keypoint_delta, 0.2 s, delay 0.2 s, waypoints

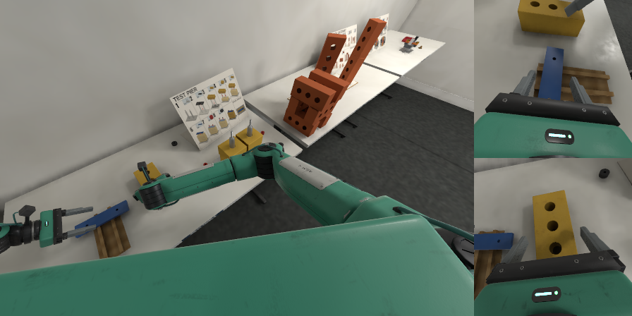R -351 599 310, -48 69 53, 74 0 67, 110. L -563 628 177, 65 60 46, 58 0 -82, 73. Base. Camera 687, 0 80 60, 100 0 0

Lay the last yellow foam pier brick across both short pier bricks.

R493546508500499500499498501 L500500500 B500500500
